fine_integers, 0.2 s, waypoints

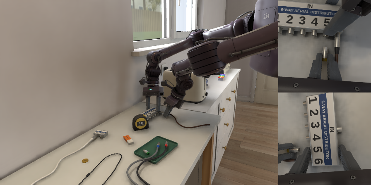R 561 -191 28, 0 34 -94, 87 -47 -17, 56. L 486 -144 19, 41 -22 -88, -48 -88 0, 10. Base. Camera 457 796 422, 17 -94 -29, -99 -16 -5
56057,-19124,2848,-24501,-14219,-2527,5577,48595,-14421,1943,28510,-7247,7071,994,0,0,0

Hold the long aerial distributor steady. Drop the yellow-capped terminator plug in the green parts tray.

55951,-19170,2368,-24537,-14152,-2432,4617,48661,-14420,1931,28494,-7252,7075,0,3,-3,2
